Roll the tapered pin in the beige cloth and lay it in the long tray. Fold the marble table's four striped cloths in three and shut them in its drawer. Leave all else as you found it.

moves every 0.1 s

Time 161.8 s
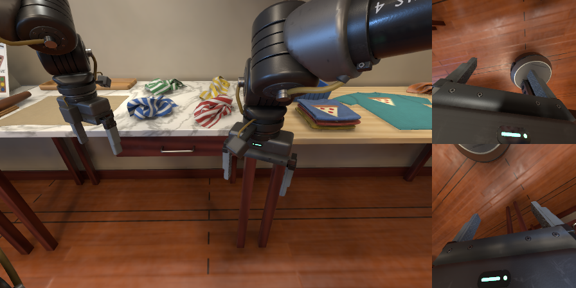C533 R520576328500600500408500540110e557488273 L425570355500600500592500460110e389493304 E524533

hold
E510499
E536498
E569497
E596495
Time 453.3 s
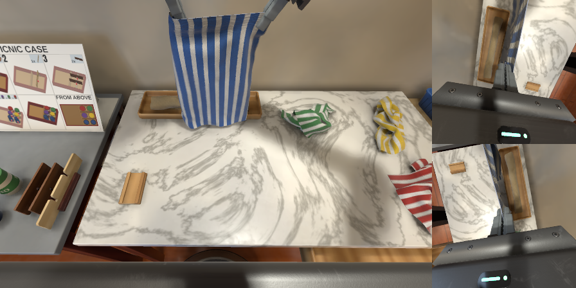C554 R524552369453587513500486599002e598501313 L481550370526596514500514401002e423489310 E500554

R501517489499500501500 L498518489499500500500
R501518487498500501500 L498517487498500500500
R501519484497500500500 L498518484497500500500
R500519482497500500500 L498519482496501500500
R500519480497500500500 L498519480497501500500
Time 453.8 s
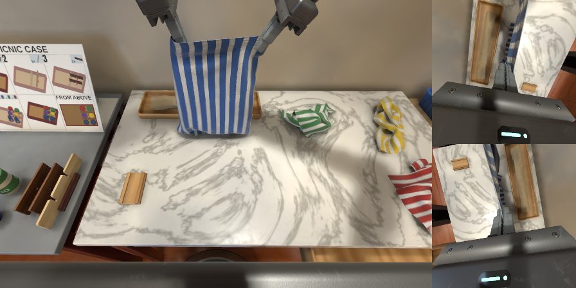C554 R524561362453588510500489599002e603507314 L481560362526596510500511401002e416493312 E500554

R501519480497500501500 L498518480497500500500
R501519480497500501500 L498518480496500500500
R500519480497500500500 L498518480496500500500
R500519480496500500500 L498519480496500500500
R500519480496500500500 L498518480497500500500
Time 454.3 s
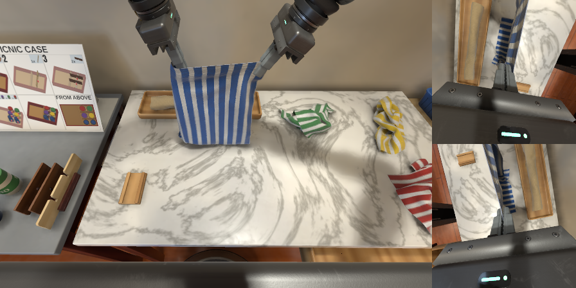C554 R523569353453588506500494600002e608513314 L481568353525597506500506400002e410498314 E500554

R500519480496500501500 L498518480497500500500
R501519480497500501500 L498518480496501500500
R501518480497500500500 L498518480496501500500
R500518480496500500500 L498518480496500500500
R500518480 L498518480496500500500
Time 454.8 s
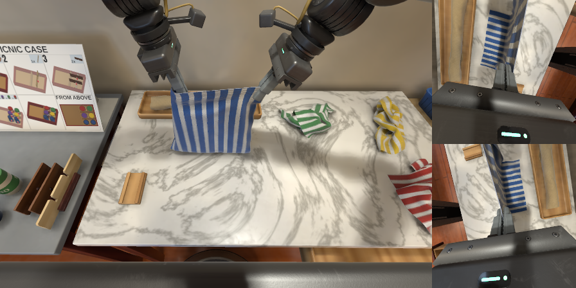C554 R523580342453588500500500600002e612519315 L480579342525597500500499400002e406503316 E500554

R500519480497500501500 L498518480497500500500
R500518480496500501500 L498518480497500500500e493509502
R501518480496500500500 L499518480496500500500e494508502
R500518479496500500500 L498518480496500500500
R500518479496500500500 L498518479496501500500
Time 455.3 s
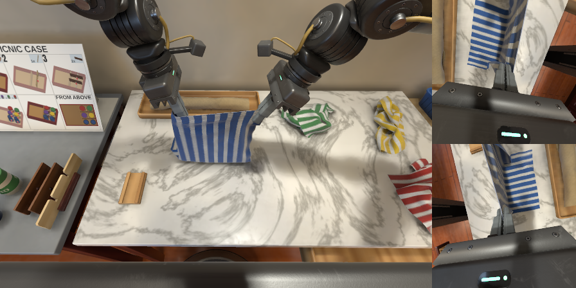C554 R523589332453588495500506600002e615524315 L480588332525597494501494400002e404508317 E500554

R500518480496500501500 L498517480496501500500
R500517480496500501500 L499517480495500500500
R501517480495500500500 L499516480494500500500
R500516481494500500500 L498516481494500500500
R499516481494500501500 L498515481494500499500
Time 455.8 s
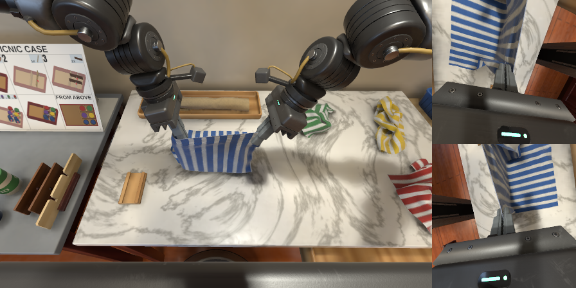C554 R523597323453588489500513599002e616531316 L480596323525596487500486401002e403514320 E500554

R500516480494500501500 L498516480494500499500
R501516479494500500500 L498515480494500500500
R500515480494500500500 L499515480494501500500
R500516480494500500500 L499515480494501500500
R500515480494500501500 L498516480494500500500
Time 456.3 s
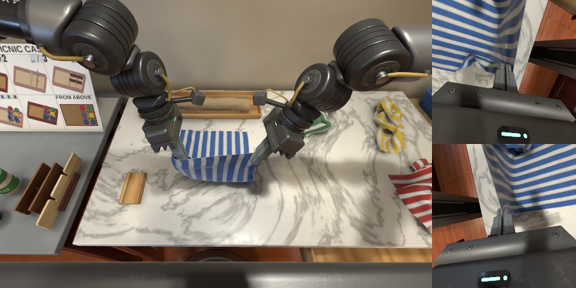C554 R523606313453586479500523597002e616538317 L480605313526594477500476403002e402522322 E500554

R500516480494500501500 L498516481494500500500e498513504
R500516480494500500500 L498515481494500500500e500513503
R500515480494500500500 L499515480494500500500e499515504
R500515480494500500500 L499515480494500500500e499516504
R500513482494500501500 L498513483494500500500
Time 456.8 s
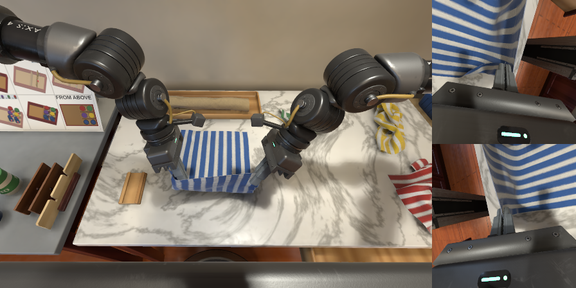C554 R523614303453583471500533594002e616545318 L480613303526591468501466406002e403529324 E500554

R500511485495500501500 L498511486495500500500
R500506491 L499506491
hold
R501500498
hold
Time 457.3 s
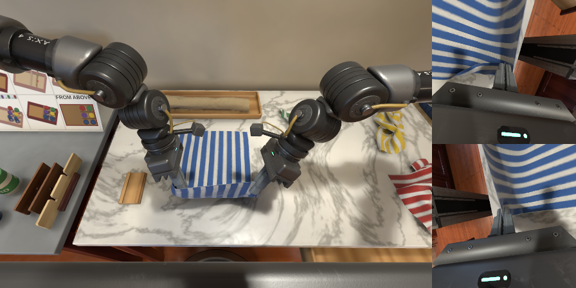C554 R522617299453582467500537593002e616549318 L480616299526590464501463407002e403532325 E500554

hold
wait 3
R500500500 L499499500
R500500502 L499499502 B498500500
R501500504 L499500505 B495500500
R501499506 L499500507 B492500500
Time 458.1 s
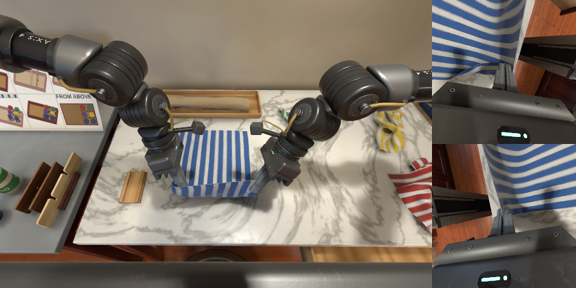C554 R522617301453582467500537593002e616549318 L480616301526590464501462407002e403532325 E500554

R500499509 L499499509 B489500500
R500499511 L499499511 B487500500
R500500512 L499499513 B487500500
R501500514 L499500515 B486500500
R501500515 L499500516 B485500500
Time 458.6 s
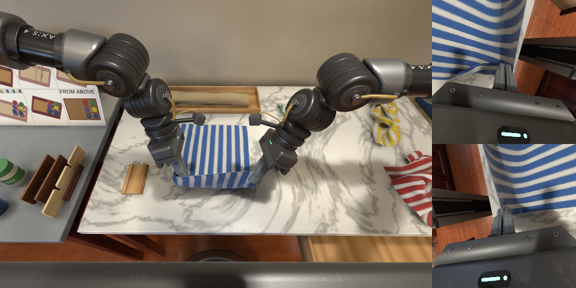C554 R522617307453582467499537593002e616548318 L480616307526590464501462407002e403532325 E500554

R500499515e497494501 L499500514 B485500500
R500499514e498495502 L499499513 B485500500
R500500513 L499499513 B486500500
R500501511 L499500512 B488500500
R501500509 L499500510 B490500500
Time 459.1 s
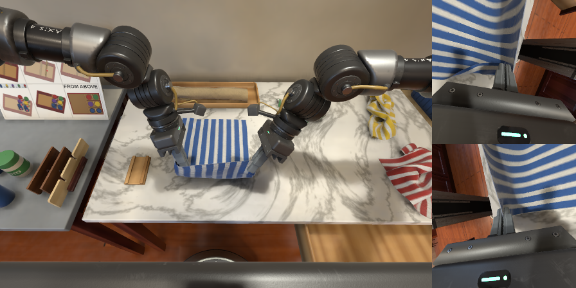C554 R522617315453582467500537593002e614547320 L480616315526590464501463407002e404532326 E500554

R501500508 L499500508 B492500500
R500500505 L499500505 B495500500
hold
hold
hold
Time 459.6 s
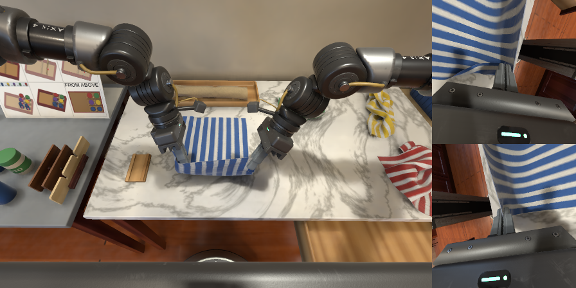C554 R522617316453582467500537593002e613546319 L480616317526590464501463407002e404531326 E500554

R501500500 L499500500
R501500499
hold
hold
hold
R500504497502500500500 L500504497503496502500
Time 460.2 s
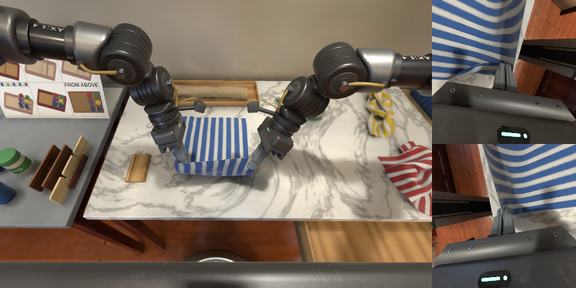C554 R522617317453582467500537593002e613546319 L480616317526590464501463407002e404531326 E500554

R500507494504500500500 L500507494506492504500
R500509491506500500500 L499509492508489505500
R500511489506500500500 L499510491509488506500
R500512489506500500500 L499511490509487506500
R500511490507500501500 L499512490509487506500
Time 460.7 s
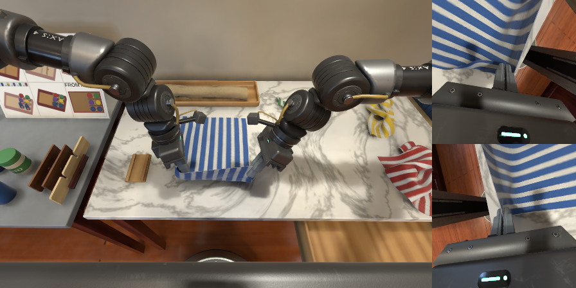C554 R523622313454585475499528596002e614549319 L480621313522596482522477405002e407532327 E500554

R499511490507500501500 L498512491510487507500
R499512489506501500500 L498511491509487507500
R500512490506501500500 L498510491507488506500
R500511491506500500500 L498511491505490505500
R500511492506500500500 L498511491502491505500e523500504
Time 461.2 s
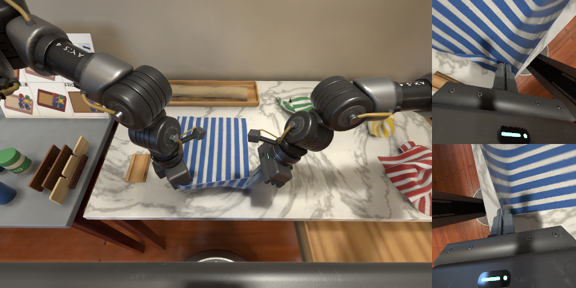C554 R522628309453587485500517599002e615554319 L479626309514599498542493410002e418532329 E500554

R499511492506500500500 L498511491500491504500
R499511492506500501500 L497510491499491504500
R500511492505500500500 L497510491499491504500
R500511493505500500500 L497511491500491505500
R500511493505500500500 L497511491500491505500
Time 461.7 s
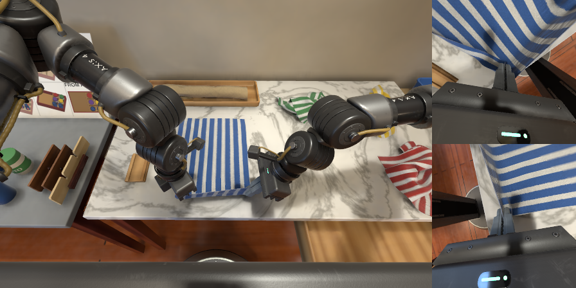C554 R522633305453588493500507600002e614559318 L477632304506600500557497418002e428534331 E500554

R500511493505500500500 L498510492499491504500
R500509493505500500500 L498508493499492503500
R500505496 L498505496500495502500
hold
R500500500
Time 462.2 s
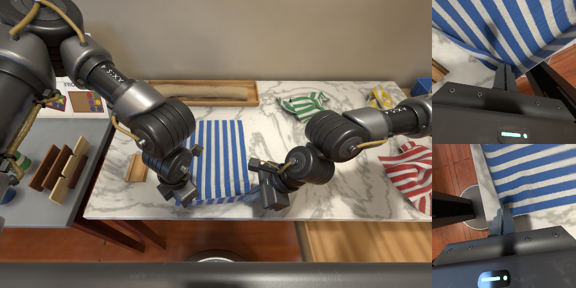C554 R522638302453588500500500600002e613564318 L476636301500600500567500426002e433537332 E500554

hold
L499500500
L497500499
L496501499500501500500
L495501500
L494500500
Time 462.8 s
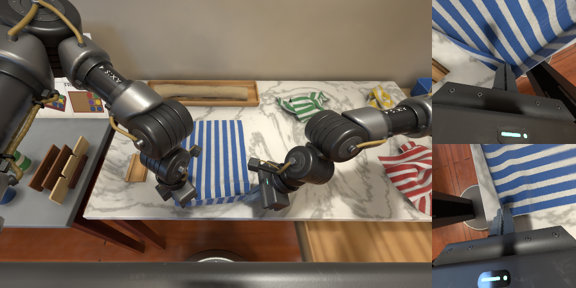C554 R522638302453588500500500600002e613564318 L475636301500600500566500425002e432537332 E500554

R500500500 L500500500
hold
hold
hold
hold
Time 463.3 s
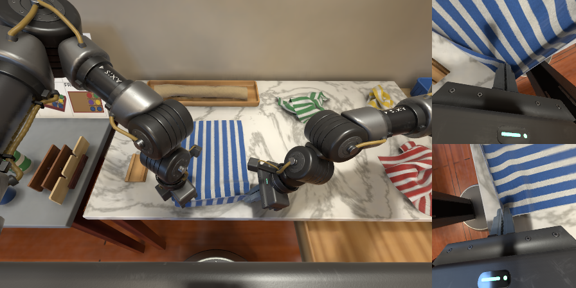C554 R522638302453588500500500600002e613564318 L475636301500600500566500425002e432537332 E500554

hold
hold
L499500499500502500513
L497500499500504500500
L494501499500504500500
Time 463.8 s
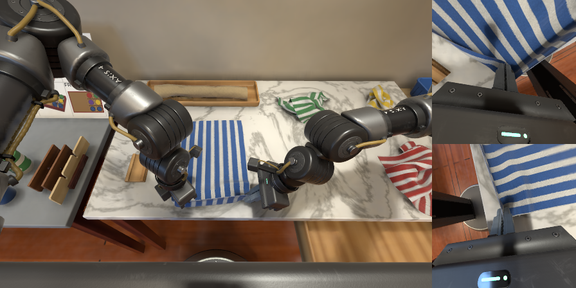C554 R522638302453588500500500600002e613564318 L475636301500600500564500423002e431538332 E500554

L492501498500503500500
L491502498500503501500
L491502498500503501500
L493502499500503500500
L493502499
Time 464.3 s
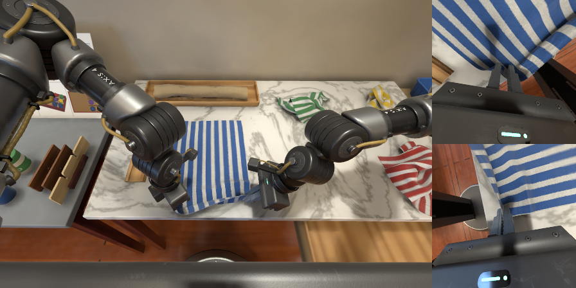C554 R522638302453588500500500600002e613564318 L471637300500600500560500420015e428539332 E500554

L492502498500502500500
L492501498500503500500
L493501498500503500500
L493502498500502500500
L492502498500502500500
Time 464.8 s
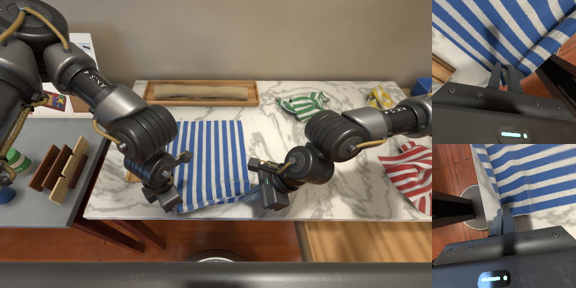C554 R522638302453588500500500600002e613564318 L467638299500600500557500418015e424540331 E500554

L492502498500503500500
L492502499500503500500
L493502499500502500500
L493501498500502500500
L492501497500503500500
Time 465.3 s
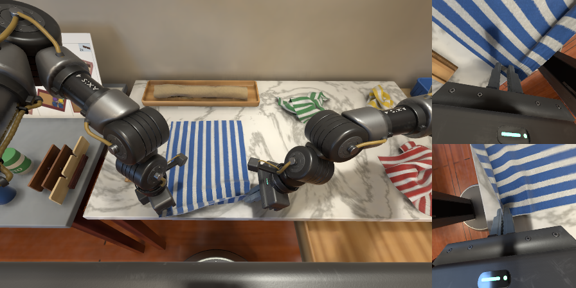C554 R522638302453588500500500600002e613564318 L463639299500600500553500415015e420541331 E500554

L491501496500503500500
L491501496500502500500
L492500497500502500500
L492500496500503500500e497496499
L493501495500503500500e506482500
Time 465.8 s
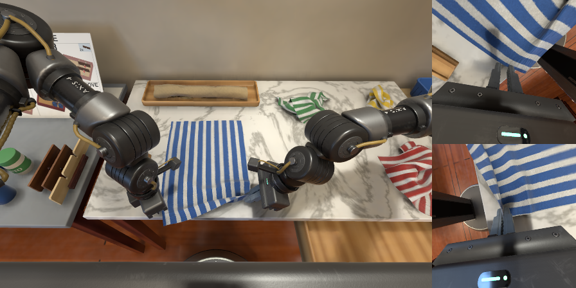C554 R522638302453588499500500600002e613564318 L459639297500600500549500413015e417542330 E500554

L494500495499503500503e518464499
L496497495499505500500e539446495
L495492501500507500504e551434488
L495488506500508501500e533447487
L497490506500506500500e510473491
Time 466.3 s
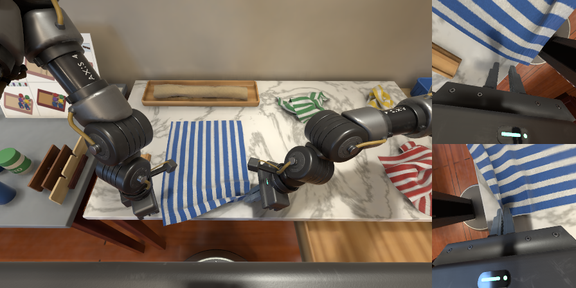C554 R522638302453588499500500600002e613564318 L455637296499600500539500408022e434517327 E500554

hold
hold
hold
hold
hold
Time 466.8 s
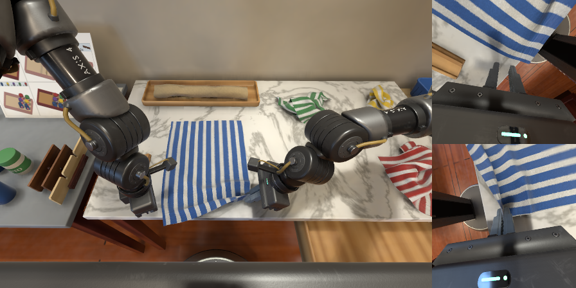C554 R522638302453588500500500600002e613564318 L455636297500600500537500407022e434515326 E500554

hold
hold
R500500501 B499500500
R500500503 B497500500
R500500506 B494500500
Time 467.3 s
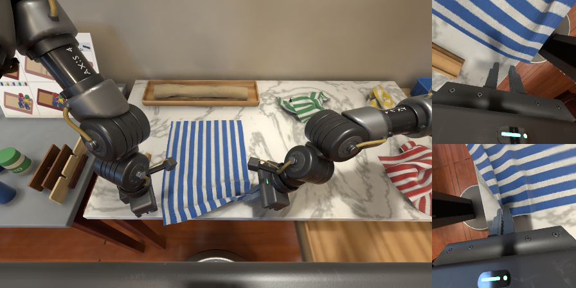C554 R522638302453588499500501600002e613564318 L455636297500600499537500407022e434515326 E500554

R500499508 B492500500
R500499510 B490500500
R500500512 B488500500
R500500514 B486500500
R500500514 B485500500
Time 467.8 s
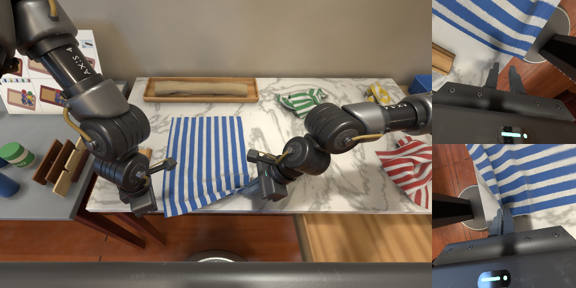C554 R522638308453588499500501600002e614563317 L455636297500600499537500407022e434515326 E500554

R500499514 B485500500
R500500515 B485500500
R500500515 B485500500
R500500514 B486500500
R500499511 B488500500
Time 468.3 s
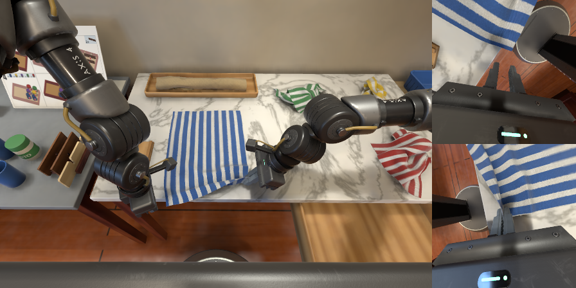C554 R522638316453588499500500600002e615562318 L455636297500600500537500407022e434515326 E500554

R500500509 B490500500
R500500508 B492500500
R499500506 B495500500
hold
hold
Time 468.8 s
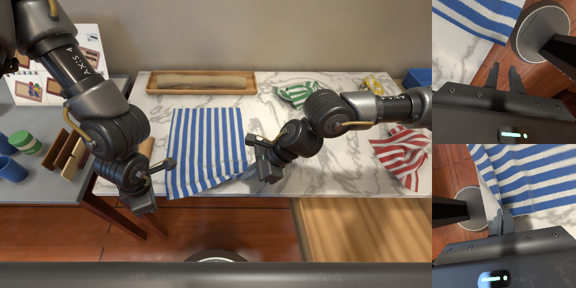C554 R522638319453588500500500600002e614562318 L455636297500600500537500407022e434515326 E500554

hold
hold
hold
hold
R500501500e500500500 L500501500e499503502
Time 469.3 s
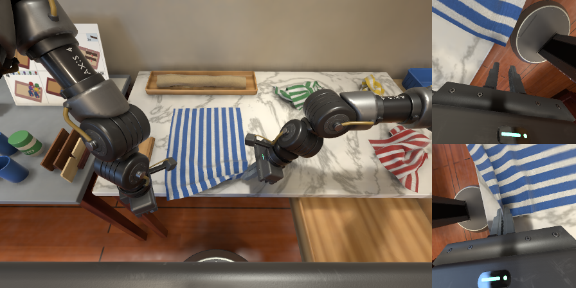C554 R522638319453588500500500600002e614562318 L455636297500600500537500407022e434515326 E500554

Re500499499 Le498504504
Re499498499 Le498505506
Re499497498 Le498506507
Re499496497 Le497506507
Re499495497 Le497506507
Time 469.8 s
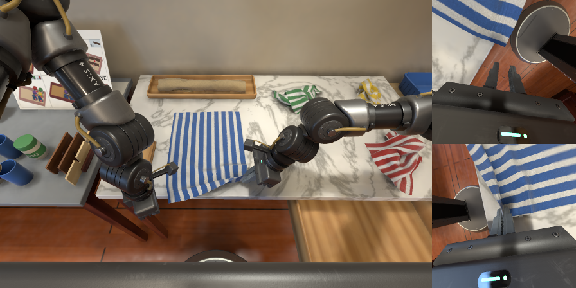C554 R522643319453588499500501600002e614566317 L455642297500600499537500407022e433523329 E500554

Re499495497 Le496506506
Re499495497 Le496506505
R500500500e499495497 Le496504504
R500499500e499495497 L500499500e497503503
Re500496498 L500499500
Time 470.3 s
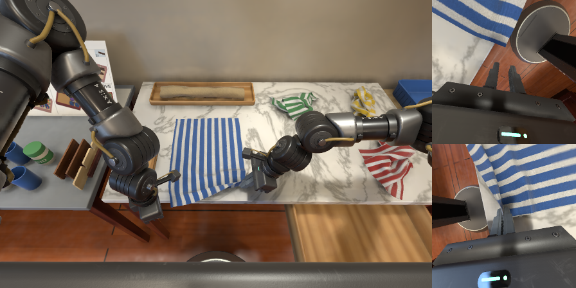C554 R522654319453588499500500600002e613574316 L455653297500600499537500407022e431536331 E500554

hold
hold
hold
hold
L502499501502502500509e505503500
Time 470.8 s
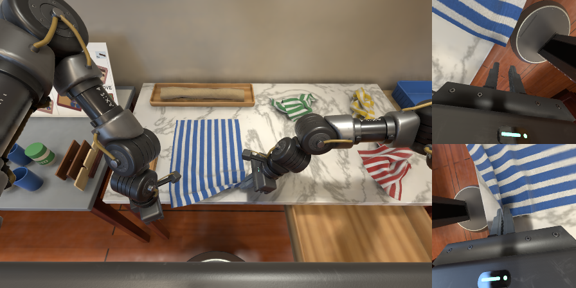C554 R522655319453588500500500600002e613574315 L455653297500600500537500407022e430537332 E500554

L506499502505505501511e513507501
L509499503508508502500e522510501
L511498504510510502500e529513501
L512498505511511502500e535514500
L513498506512511502504e539514497
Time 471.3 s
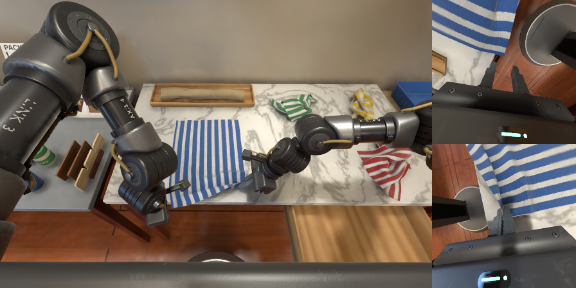C554 R522655319453588500500500600002e613574315 L461653299498599516521516404037e441542332 E500554

L513498505512511502500e545516495
L513497505511511502500e546514493
L511500504510510502500e543516492
L509502504509508501500e540514488
L505505504508505501500e535515489
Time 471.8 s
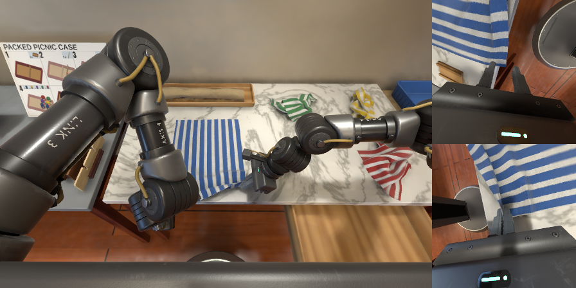C554 R522655319453588500500500600002e613574315 L466652301500595533505533406037e463550328 E500554

L502508503506503501500e528515489
L500510503505502501500e519518492
L500511503505501501500e513524493
L500511503504501501500e505524494
L500510503504501500500e500523497
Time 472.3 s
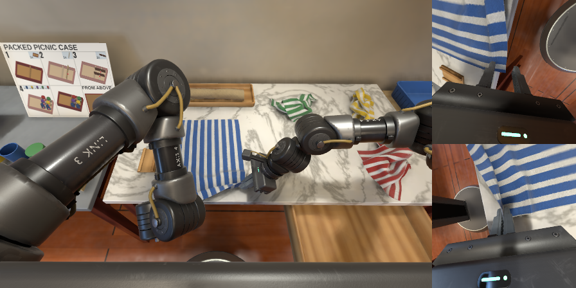C554 R522655319453588500500500600002e613574315 L467658303500591542500542409037e471561324 E500554

L500506503e498514499
L500502501
hold
hold
hold
hold
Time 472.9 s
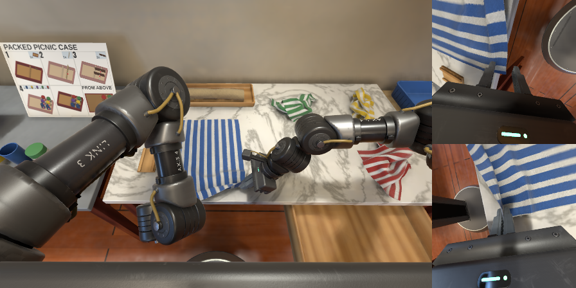C554 R522655319453588500500500600002e613574316 L467659304500590543500543410037e471564324 E500554

L499500501500500501495
L499499502500500500489
L500498502
L500498501501500500495
L500499502
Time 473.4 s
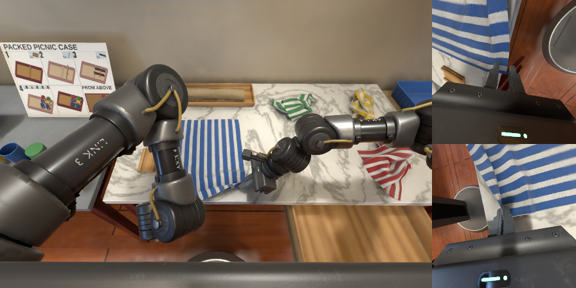C554 R522655319453588500500500600002e613574315 L467659304500590543501543410021e471563324 E500554

L500499502500500500495
L500498503
L499499503500500500494
L499499503e498495502
L500498502500500500497e500493502
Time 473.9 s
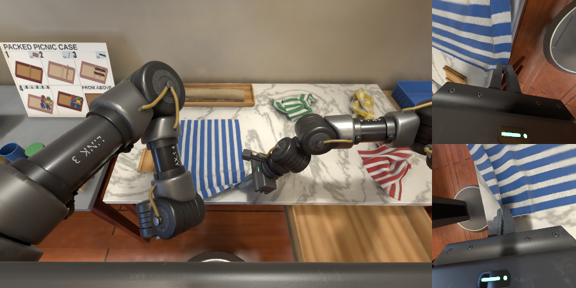C554 R522655319453588500500500600002e613574315 L467658305500590544500544410010e469562325 E500554

L501498502e500493502
L500499503500500500495
L499499503
L499499502
L500499501
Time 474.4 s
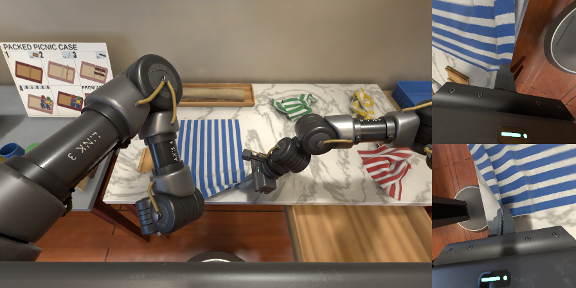C554 R522655319453588500500500600002e613574315 L467657307500590544500544410000e467559326 E500554

hold
hold
hold
hold
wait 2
L499495501495500500510
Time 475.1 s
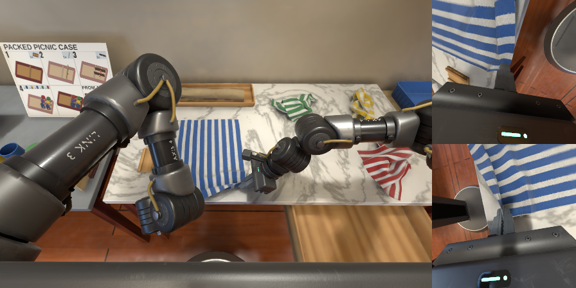C554 R522655319453588500500500600002e613574316 L467657307500590544500544410000e467559326 E500554

L499491502490500500520
L499488504487500500500
L500489503486500500515
L501492502484501499500e434490505
L501497501483501499511e436501501
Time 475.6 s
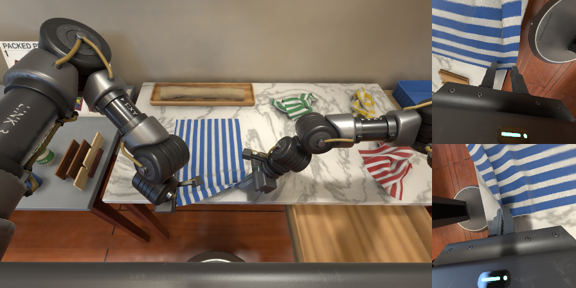C554 R522654319453588500500500600002e614574316 L467651308499597523500523403031e436549332 E500554

L500500501483500499500
L500501501485500500500
L500505500489500500500
L501508500494500500500
L500510500
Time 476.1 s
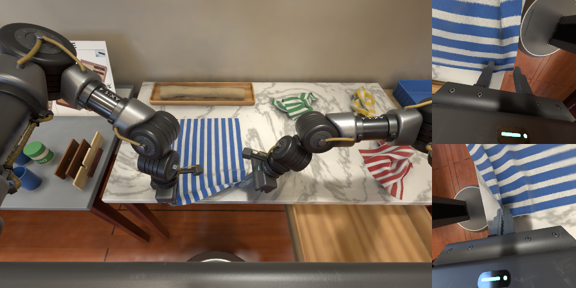C554 R522653319453588500500500600002e613573316 L467653309500600500500500400042e421550331 E500554

L500511500500500500503
L500507500
hold
hold
hold
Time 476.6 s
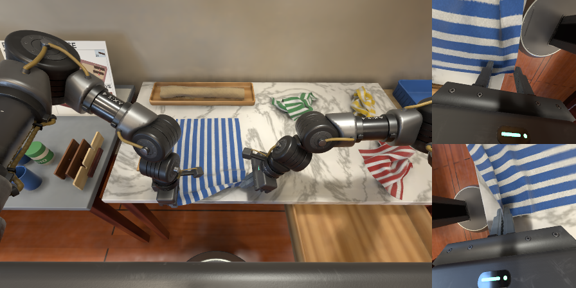C554 R522653319453588500500500600002e613573316 L467655309500600500500500400045e421553331 E500554

hold
L499501500
L499503500
L500504500
L500504500
L500504500
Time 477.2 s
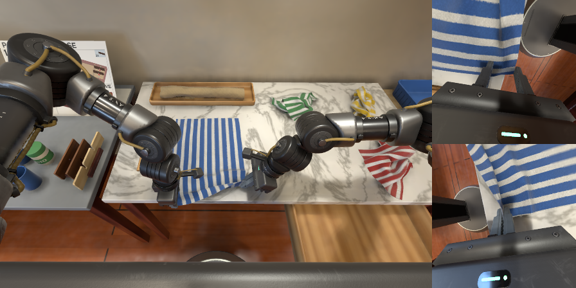C554 R522653319453588500500500600002e613573316 L467657309500600500500500400045e421554331 E500554

L500503500
hold
hold
L500502500
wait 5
L500501501499500499495
